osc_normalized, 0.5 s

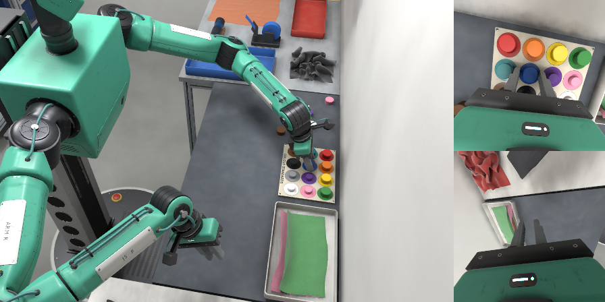R 511 -339 152, 42 1 -91, -91 -1 -42, 20. L 735 108 29, 34 0 -94, 1 -100 1, 41. Base. Camera 636 -818 1092, -13 65 -75, 98 19 0

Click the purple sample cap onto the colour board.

[0.000, 0.000, 0.000, 0.000, 0.000, 0.000, 0.64, 0.002, 0.000, 0.065, 0.000, 0.000, 0.000, 0.25, 0.000, 0.000, 0.000]
